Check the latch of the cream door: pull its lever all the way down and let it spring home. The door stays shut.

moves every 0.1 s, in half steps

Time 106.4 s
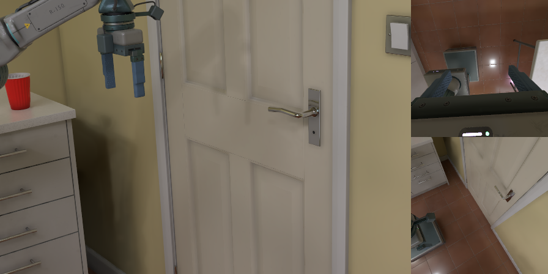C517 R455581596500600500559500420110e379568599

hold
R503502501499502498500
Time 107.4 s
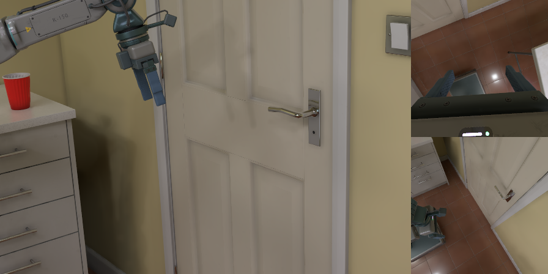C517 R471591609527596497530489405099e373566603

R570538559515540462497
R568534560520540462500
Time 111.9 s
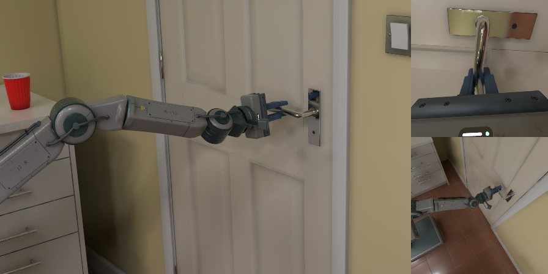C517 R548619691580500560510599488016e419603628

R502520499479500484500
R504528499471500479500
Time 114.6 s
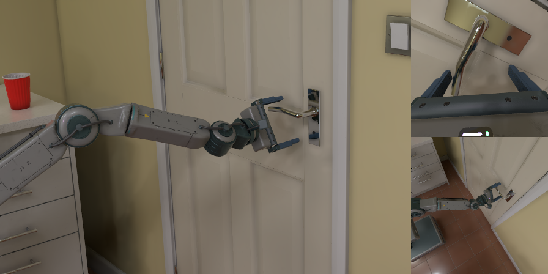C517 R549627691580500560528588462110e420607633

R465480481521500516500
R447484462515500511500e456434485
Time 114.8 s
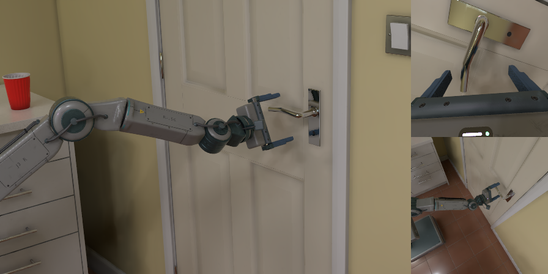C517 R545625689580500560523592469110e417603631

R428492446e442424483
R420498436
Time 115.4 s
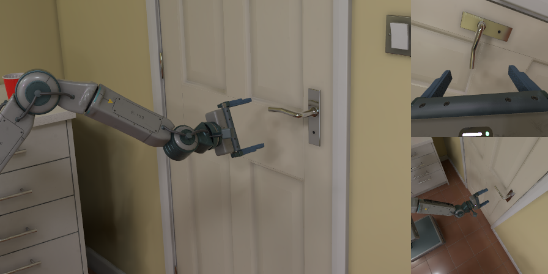C517 R526624675580500560522593470110e402584625

R499502498
hold
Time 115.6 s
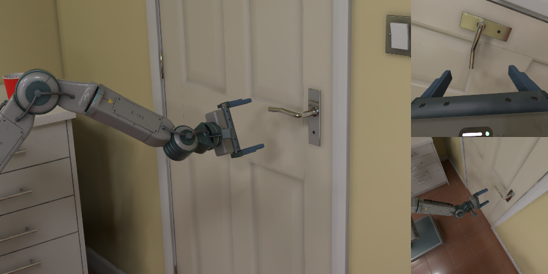C517 R526624675580500560522593470110e401584625

hold
hold
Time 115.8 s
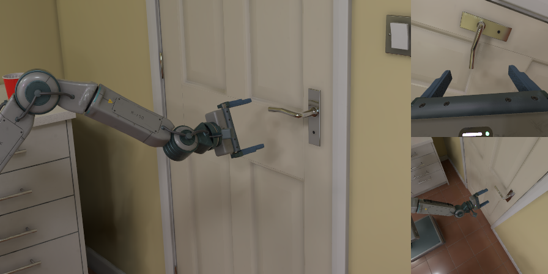C517 R526624675580500560522593470110e401584625

hold
hold
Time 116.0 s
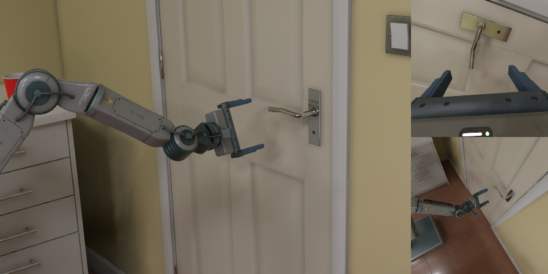C517 R526624675580500560522593470110e402584625

hold
hold
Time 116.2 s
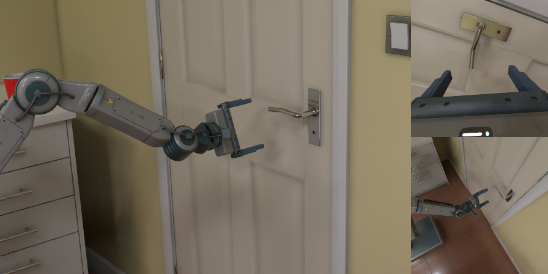C517 R526624675580500560522593470110e402584625

done
